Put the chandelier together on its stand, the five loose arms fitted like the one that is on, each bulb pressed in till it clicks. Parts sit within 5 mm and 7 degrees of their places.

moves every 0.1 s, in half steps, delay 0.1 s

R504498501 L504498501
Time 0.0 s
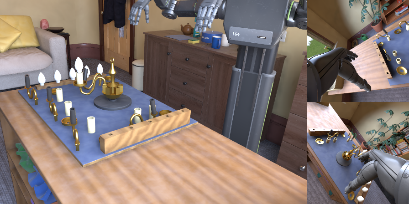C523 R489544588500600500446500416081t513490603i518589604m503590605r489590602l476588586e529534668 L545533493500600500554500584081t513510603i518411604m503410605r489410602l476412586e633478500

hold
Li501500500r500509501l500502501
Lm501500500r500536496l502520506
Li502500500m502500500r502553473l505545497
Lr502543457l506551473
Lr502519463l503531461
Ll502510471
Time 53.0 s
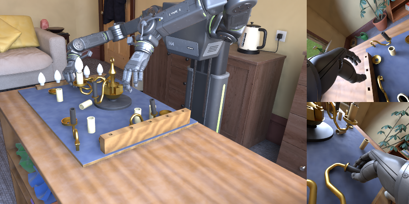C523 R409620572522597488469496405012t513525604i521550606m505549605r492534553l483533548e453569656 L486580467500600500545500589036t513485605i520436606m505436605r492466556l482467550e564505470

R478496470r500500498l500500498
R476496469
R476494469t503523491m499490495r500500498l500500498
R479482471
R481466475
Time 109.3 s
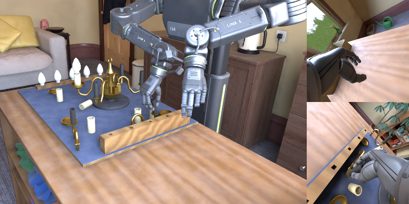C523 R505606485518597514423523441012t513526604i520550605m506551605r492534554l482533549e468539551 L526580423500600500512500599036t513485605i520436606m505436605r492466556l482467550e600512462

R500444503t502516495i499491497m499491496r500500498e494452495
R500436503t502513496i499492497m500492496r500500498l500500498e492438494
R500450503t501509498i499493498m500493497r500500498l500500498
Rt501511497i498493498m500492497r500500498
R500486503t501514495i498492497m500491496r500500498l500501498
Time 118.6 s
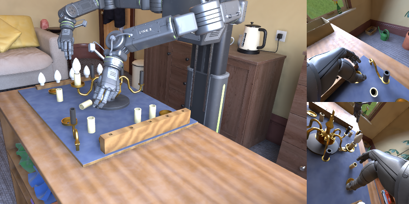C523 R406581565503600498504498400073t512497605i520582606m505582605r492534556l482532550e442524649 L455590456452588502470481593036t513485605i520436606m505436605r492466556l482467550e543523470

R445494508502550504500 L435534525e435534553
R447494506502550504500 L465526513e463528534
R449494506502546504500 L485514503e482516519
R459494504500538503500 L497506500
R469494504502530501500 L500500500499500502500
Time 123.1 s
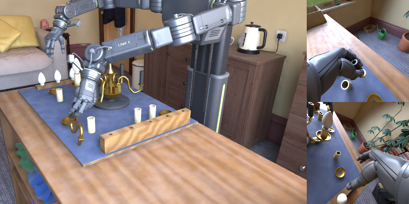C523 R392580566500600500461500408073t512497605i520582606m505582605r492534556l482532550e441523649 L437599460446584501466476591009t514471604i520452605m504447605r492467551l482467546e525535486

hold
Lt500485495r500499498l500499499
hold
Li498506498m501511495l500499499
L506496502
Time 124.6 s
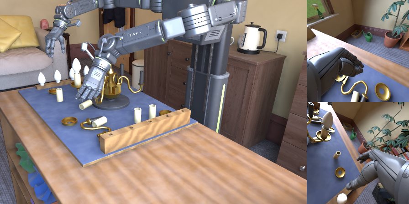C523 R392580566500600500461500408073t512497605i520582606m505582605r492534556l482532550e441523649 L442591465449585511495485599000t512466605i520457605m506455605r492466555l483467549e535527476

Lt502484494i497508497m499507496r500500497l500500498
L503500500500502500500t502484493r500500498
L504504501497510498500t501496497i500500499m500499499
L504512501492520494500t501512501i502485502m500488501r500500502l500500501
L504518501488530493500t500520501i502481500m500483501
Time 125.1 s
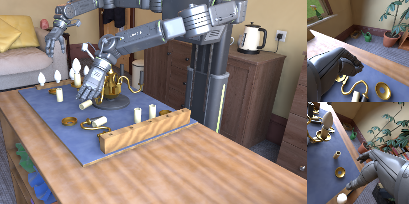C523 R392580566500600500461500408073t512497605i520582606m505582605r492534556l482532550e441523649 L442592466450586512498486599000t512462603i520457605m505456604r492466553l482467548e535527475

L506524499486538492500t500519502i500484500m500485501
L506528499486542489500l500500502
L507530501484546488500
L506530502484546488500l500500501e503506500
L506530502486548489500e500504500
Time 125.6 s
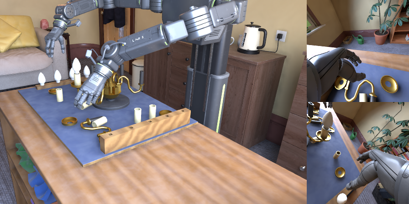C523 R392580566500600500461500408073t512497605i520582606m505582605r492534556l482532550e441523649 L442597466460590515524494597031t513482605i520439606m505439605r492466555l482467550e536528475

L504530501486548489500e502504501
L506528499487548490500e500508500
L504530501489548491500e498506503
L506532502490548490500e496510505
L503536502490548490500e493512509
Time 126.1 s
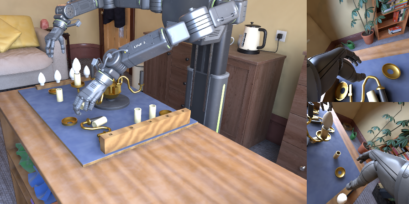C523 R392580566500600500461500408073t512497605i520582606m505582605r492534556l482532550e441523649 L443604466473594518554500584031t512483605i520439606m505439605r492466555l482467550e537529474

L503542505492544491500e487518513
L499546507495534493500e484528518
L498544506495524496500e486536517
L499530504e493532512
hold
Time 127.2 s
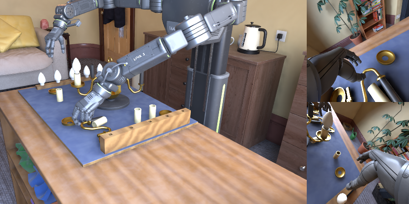C523 R392580566500600500461500408073t512497605i520582606m505582605r492534556l482532550e441523649 L443614467483597519574500567031t512483605i520439606m505439605r492466555l482467550e534535477

L495542509i500507500m500505500
L498530506t500494500i500507500m500505500
Lt500495500i500507500m500505500
Lt500495500i500507500m500505500
Lt500494500i500507500m500505500
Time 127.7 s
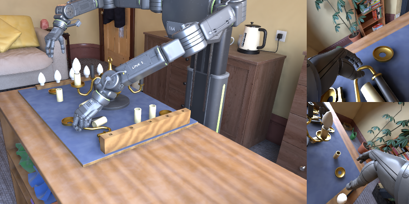C523 R392580566500600500461500408073t512497605i520582606m505582605r492534556l482532550e441523649 L442621469483597519575500567016t513475605i520447606m505445605r492466555l482467550e533542481

Lt500494500i499507500m500505500
Lt500499499i499502499m500505500
Lm500505500
Lt500495499i499504499m500501500
Lt501487497i499509498m500502498r500500499l500500499
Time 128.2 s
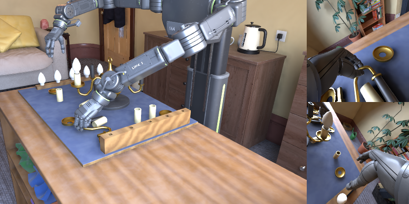C523 R392580566500600500461500408073t512497605i520582606m505582605r492534556l482532550e441523649 L441622469483597519574500567007t512473605i520452606m505453606r492466555l482467550e533543481

Lt502480494i498512496m500505496r500500497l500500498
Lt502478491i497514495m500508495l501500498
Ll501500498
Lt502479492r500500498l501500498
L506498505500506500500r499500498l500500498
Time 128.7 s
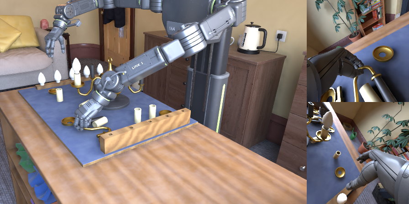C523 R392580566500600500461500408073t512497605i520582606m505582605r492534556l482532550e441523649 L441622469483597519574500567004t512470605i522454607m506453605r492466553l483467548e533543481

L507496511500512500500t503479492r499500498l500500498
L507496513500520500500
L508496516499524502500r500500498l500500498
L508498519500526503500
L508498519502528501500
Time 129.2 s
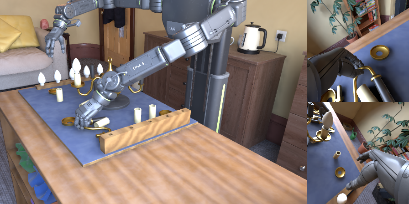C523 R392580566500600500461500408073t512497605i520582606m505582605r492534556l482532550e441523649 L442621470485597521580500560004t512470605i522454607m506453605r491466550l482467545e533542480

L510498520500528500500r500499498l500499499
L510498520500528500500
L511498521500528500500
L511498521500528500500
L511498521500528500500
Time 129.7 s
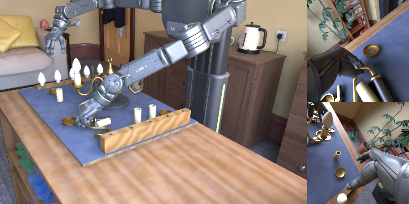C523 R392580566500600500461500408073t512497605i520582606m505582605r492534556l482532550e441523649 L443621474489597523590500544004t512470605i522454607m506452605r492466548l482466544e535543479

L511498521500528500500t505479492i495513495m499509496r500499499l500499499
L512498520500528500500
L512498520502528501500
L514498521502528501500
L512498520502528501500
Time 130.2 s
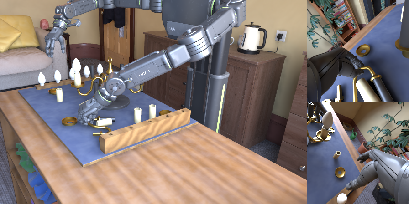C523 R392580566500600500461500408073t512497605i520582606m505582605r492534556l482532550e441523649 L445622478494597525596500526004t513470605i522454607m506452605r492465547l481465543e537546478

L514498521500528500500
L514498518500528500500
L515498520500528500500
L515498520500528500500
L515498520500528500500
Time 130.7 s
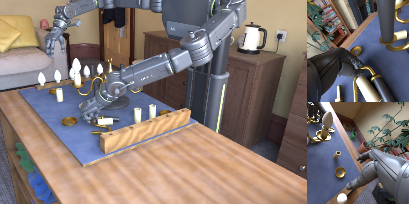C523 R392580566500600500461500408073t512497605i520582606m505582605r492534556l482532550e441523649 L447621482498597526600500507004t513470605i522454607m506453605r492465547l481465543e539550479

L515498520500528500500
L515498520500528500500
L516498518500528500500
L516500518500526500500
L515500514502522501500t504484494i496510496m499507497r500499500
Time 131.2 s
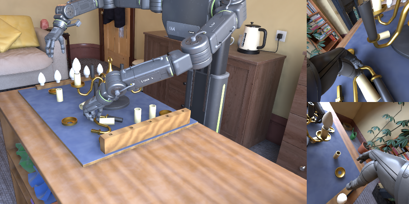C523 R392580566500600500461500408073t512497605i520582606m505582605r492534556l482532550e441523649 L449621486504597526599500488004t513470605i522454607m506453605r492465547l481465543e539552480

L511500511502516501500t501494499i499504499m499502499r500499500
Lt500501500i500499500m500499500r500501500
Lt500501500i500499500m500499500r500501500
Lt500502500i500498500m501498500
Lt500502499i500496500m500497499
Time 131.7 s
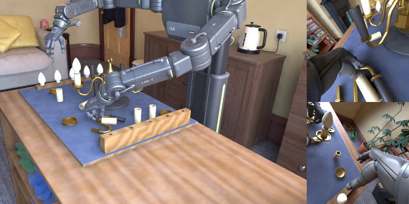C523 R392580566500600500461500408073t512497605i520582606m505582605r492534556l482532550e441523649 L451622488506596526597500478007t512472605i522454607m506451605r492465547l481465543e539553480

Lt501504499i501490500m500494500r500500501l500500501
Lt501510499i500483498m500490500r500501503
L503498500t500511500i499483498m500489501r500501506l501502504
Lt500507500i498492498m499494500l501503504
Li499499500l501501504
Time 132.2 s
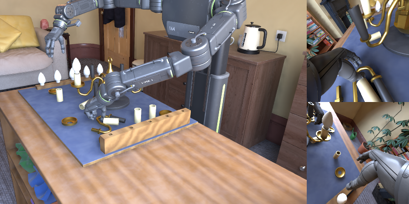C523 R392580566500600500461500408073t512497605i520582606m505582605r492534556l482532550e441523649 L451622488506596526597500478028t513481605i521439606m506441605r492466550l482466544e539553481

Lr500500502l500500503
Lr500500502
Li500501500
Lr500500502l500500501
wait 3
L502476494e498482493
L501456488500498500500t500503500i500497500m500497500
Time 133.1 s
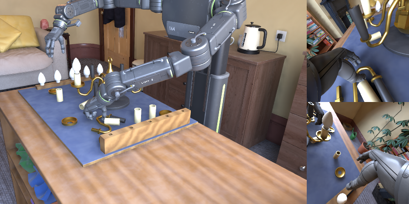C523 R392580566500600500461500408073t512497605i520582606m505582605r492534556l482532550e441523649 L451622488506596526597500478032t513484605i520439605m505439605r492466556l482467550e539553481

L504444485498486499500t500509500i500491500m500491500
L511446486497474498500t500514500i500486500m500486500
L517460488495462496500t500517500i500484500m500483500
L522476492495454496500t500517499i500483500m500483500
L524486496495452496500t500514499i500486499m500485500e515436471
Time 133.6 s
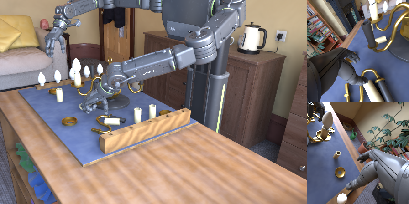C523 R392580566500600500461500408073t512497605i520582606m505582605r492534556l482532550e441523649 L452613485504597525599498489059t513497605i520425606m505425606r492466556l482467550e543545474

L524492499495450496500
L524494501495450496500
L526496500497448495500
L524494499498448496500
L522494497497448498500
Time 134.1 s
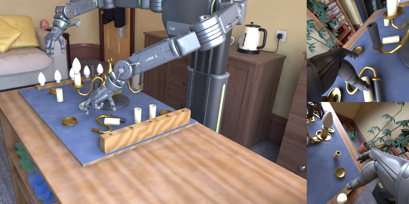C523 R392580566500600500461500408073t512497605i520582606m505582605r492534556l482532550e441523649 L455612484500598521598496519081t513510603i520412605m505410606r492466556l482467550e545534470

L522494497496448499500
L522494497496448499500
L522494497496448499500
L522494497497448498500
L522496497497448498500e498508503
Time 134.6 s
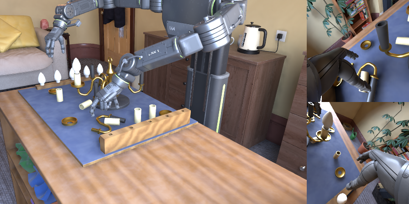C523 R392580566500600500461500408073t512497605i520582606m505582605r492534556l482532550e441523649 L460611484495598518583495555081t513511603i520412605m505410606r492466556l482467550e548535468

L522494497498448499500e493510505
L522496497498448499500e489508507
L521498499498448499500e488510509
L521502499498450499500e483514512
L518510499497454500500e485520513
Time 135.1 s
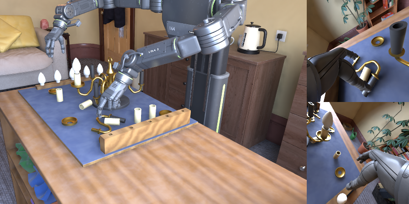C523 R392580566500600500461500408073t512497605i520582606m505582605r492534556l482532550e441523649 L464610483490599514559494581081t513511603i520412605m505410606r492466556l482467550e547537469

L514522501497462500500e483520515
L509530502498474499500e482524516
L506526502498484499500
hold
hold
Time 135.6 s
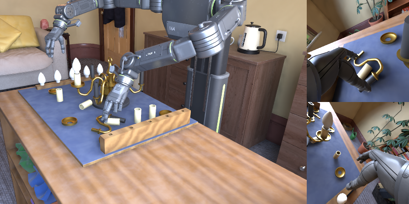C523 R392580566500600500461500408073t512497605i520582606m505582605r492534556l482532550e441523649 L466615483488599510537495593081t513511603i520412605m505410606r492466556l482467550e545541472

hold
hold
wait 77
L500514503
L499530504
L499538504
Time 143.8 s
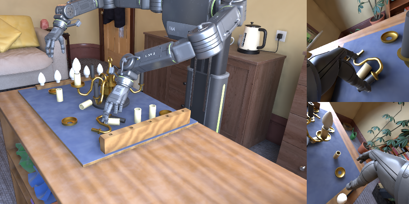C523 R392580566500600500461500408073t512497605i520582606m505582605r492534556l482532550e441523649 L466615483488599510536495593081t513511603i520412605m505410606r492466556l482467550e544541472

L499534502t500491502i500503501m500503500
L499524502t500489502i500505501m500505500
L500518503i500504500
Lt500495500i500502499m500504499
Lt500499500i500496499m500501500
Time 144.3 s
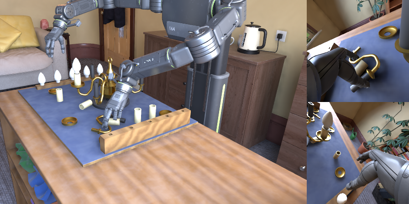C523 R392580566500600500461500408073t512497605i520582606m505582605r492534556l482532550e441523649 L465622484488599510536495593074t513502605i520418607m505414605r492466556l482467550e543545474

Lt500490501i500499500m500504500r500500499l500500499
Lt500481501i499505501m500508501r500500497l500500498
Lt501475500i499509502m499512501l501500498
Lt501477500l501499498
Lt501477499i500511502m499513500r500500498l501499498
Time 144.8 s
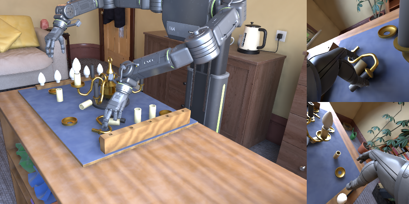C523 R392580566500600500461500408073t512497605i520582606m505582605r492534556l482532550e441523649 L465623484488599510536495593071t513500605i520417606m506416605r492466553l482467548e543546475

Lr500500498
Lr500500498l500500498
L501498498t500476499m500512500r500500498l500500498
L501490498
L503480500r500500498l500500498
L503464500
L503454500e500470490
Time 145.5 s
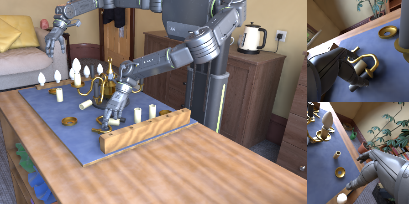C523 R392580566500600500461500408073t512497605i520582606m505582605r492534556l482532550e441523648 L465622484488599510536495593070t513500605i520418606m506416605r492466550l482466545e543545474

L502448501r499499499l500499499
L502452501
L502466501
hold
Lt501476499m499512500r500499499
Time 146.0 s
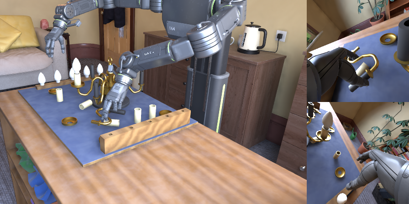C523 R392580566500600500461500408073t512497605i520582606m505582605r492534556l482532550e441523649 L465613484488599510536495593070t512500605i520418606m506416605r491465548l482465543e543540472

hold
L503496500
hold
L504496501499502502500
L505490504495506503500
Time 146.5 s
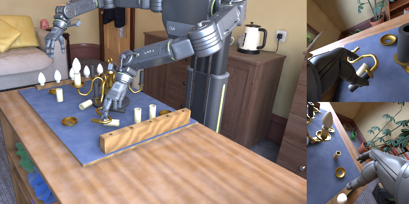C523 R392580566500600500461500408073t512497605i520582606m505582605r492534556l482532550e441523649 L465612484488599510536495593070t513499605i520418606m505416605r491465547l482465543e543540472

L508482509488514506500
L510470513481522508500
L515462517474530510500
L515456520470534512500
L515454520467536512500e513472487
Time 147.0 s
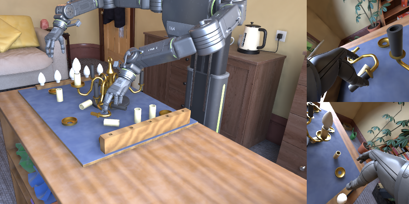C523 R392580566500600500461500408073t512497605i520582606m505582605r492534556l482532550e441523649 L466608485484599501548507588070t513499605i520418606m505416605r491465547l482465543e545538471

L517456521467538512500e511472489
L517456521467538510500e511472489
L517460521467536510500e510476490
L516460522465536508500e505476494
L516464525464536507500e500476497
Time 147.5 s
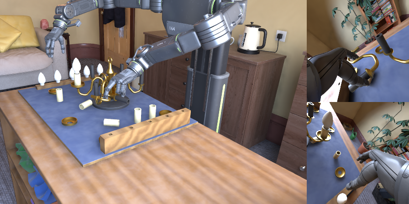C523 R392580566500600500461500408073t512497605i520582606m505582605r492534556l482532550e441523648 L468599489475595483566530569070t513499605i520418606m505416605r491465547l482465543e548533468

L514466524463536504500
L516470525462534503500
L514472524460534502500
L516474525462532500500
L515476527460532499500e503504500
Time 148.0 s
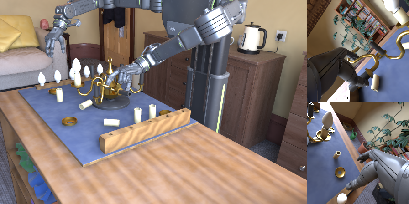C523 R392580566500600500461500408073t512497605i520582606m505582605r492534556l482532550e441523648 L470593493466588466579546541070t513499605i520418606m505416605r491465547l482465543e548528468

L515480527458530498500e510520497
L515484527458530498500e521534493
L515488527457528497500e527552495
L513490525458528495500e532556495
L512492527457526494500e528558499
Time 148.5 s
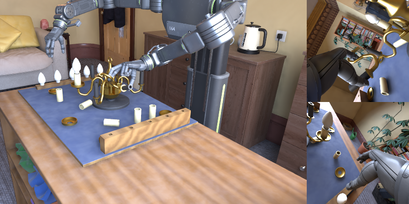C523 R392580566500600500461500408073t512497605i520582606m505582605r492534556l482532550e441523648 L472589498459577450585552509070t513499605i520418606m505416605r491465547l482465543e550531467

L512494527455524493500e524554501
L513498528455524493500e516546505
L513500528455524493500e513540505
L512500530455522493500e508534506
L513500528453522491500e509536507
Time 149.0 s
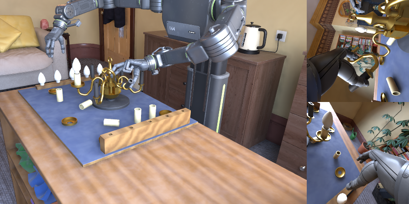C523 R392580566500600500461500408073t512497605i520582606m505582605r492534556l482532550e441523648 L474588503453562436587545480070t513500605i520418606m505416605r491465547l482465543e554542467

L512500527453522491500e514538508
L512500527453522491500e519542508
L512500527455522493500e524542509
L513500528455522493500e527542508
L515500527455522493500e528540509
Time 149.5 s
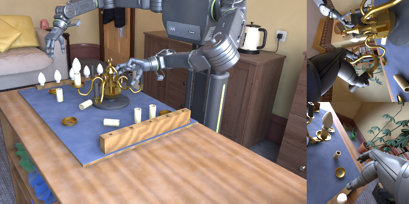C523 R392580566500600500461500408073t512497605i520582606m505582605r492534556l482532550e441523648 L476588508446543427584529455070t513500605i520418606m505416605r491465547l482465543e557549469

L513500525453522491500e529538508
L513502525455524490500e529536508
L513502525455524490500e528534509
L513508525456522491500e518524506
L513516523458520492500t502476499i499509501m500512500r500499500
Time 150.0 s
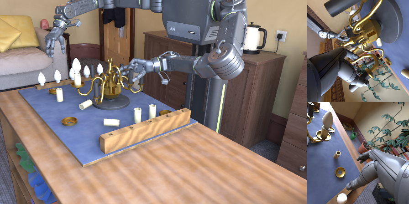C523 R392580566500600500461500408073t512497605i520582606m505582605r492534556l482532550e441523648 L477588513437524426577506437070t513499605i520418606m505416605r491465547l482465543e563557471

L511530519467516494500
L507538513477512497500
L505532507
Lt499477499
L504506501498502499500
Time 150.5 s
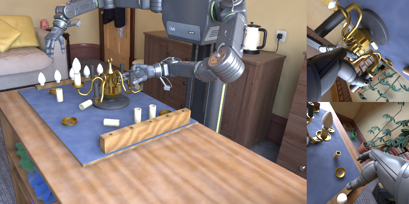C523 R392580566500600500461500408073t512497605i520582606m505582605r492534556l482532550e441523648 L478593516431512429571491430070t514499605i520417606m505416605r492464547l482465543e564560472

hold
hold
hold
L503500500496500502500
L503504500493500502500e505512507
L503506500491498505500e510518510
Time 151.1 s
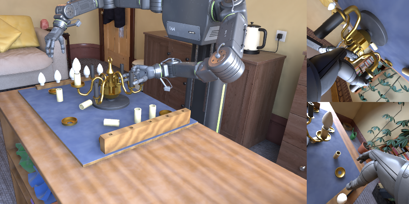C523 R392580566500600500461500408073t512497605i520582606m505582605r492534556l482532550e441523648 L479593517431512429570490430070t514499605i520417606m505416605r492464547l482465543e564560472

L503508500491498505500
L501510498e507518511
L502512501496500502500
L503512500t498477499i500510502
L503510500
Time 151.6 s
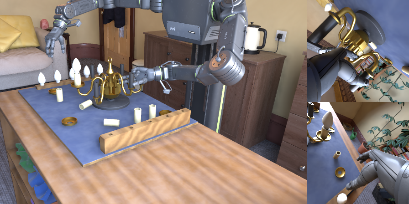C523 R392580566500600500461500408073t512497605i520582606m505582605r492534556l482532550e441523648 L478595517431506428571488431070t514499605i520417606m505416605r492464547l482465543e565564474

L503508500
hold
hold
hold
L503498500
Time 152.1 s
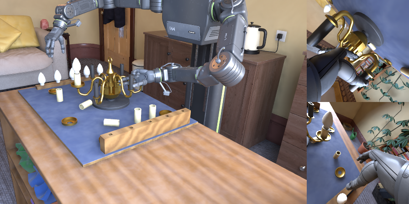C523 R392580566500600500461500408073t512497605i520582606m505582605r492534556l482532550e441523648 L478597517431506428571488431070t512499605i520417606m505416605r492464547l482465543e566565475

hold
L503500500
L503508500501500498500
L503518500
L503524500503500500500
L503526500503500500500t500483500i500507501m500510500
L503522500504500501500t500494500i500502500m500503500
L503518500503500502500t500501500i500499500m500499500
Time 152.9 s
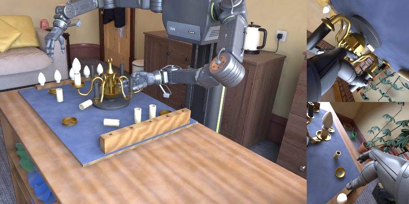C523 R392580566500600500461500408073t512497605i520582606m505582605r492534556l482532550e441523648 L478600516431507428571488431070t512499605i520417606m505416605r492464547l482465543e566566475

Lt500501500i500499500m500499500
L504504501t500502500i500499500m500498500
Lt500502500m500498500
Lt500506499i500498499m500497500r500501501l500501501
Lt500507499i500497499r500500503l501502502
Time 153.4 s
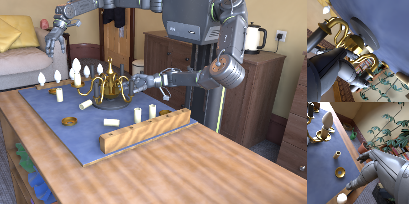C523 R392580566500600500461500408073t512497605i520582606m505582605r492534556l482532550e441523648 L479603517431508428571490430076t513502604i520415606m506413605r492464547l482465543e567567476

Lt500506499i500496499r500502505l500501504
Lr500501503l500501503
Li500497499r500502503
Lr500501503l500500501
Ll500500501
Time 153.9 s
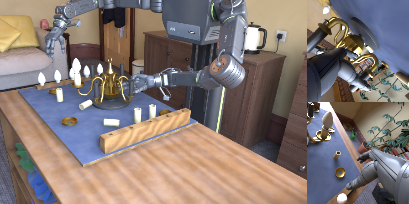C523 R392580566500600500461500408073t512497605i520582606m505582605r492534556l482532550e441523648 L479603517431508428571490430081t513510603i520412605m506411605r492466552l482467547e567567476

L504498501l500500501
L511498509r500500501l500500501
L522496517l501500501
L531490522l501500501
L540480516t500494501i500503501m500503500l501500502e535512504
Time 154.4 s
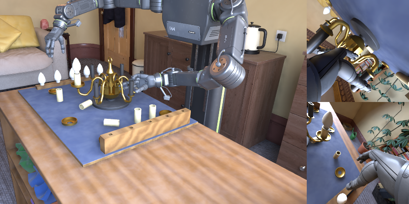C523 R392580566500600500461500408073t512497605i520582606m505582605r492534556l482532550e441523648 L479603517431508428571490430081t513510603i520411604m506411605r492467555l482467548e567568477

L550460501i500505501m500505500l500500502
L558446484503498500500t500495501
L559448477514496495500t500497501m500501500
L555464475526494490500t500491501i500503501m500503500l500500499
L547484479537492486500t500499500i500502500m500502500l501500500
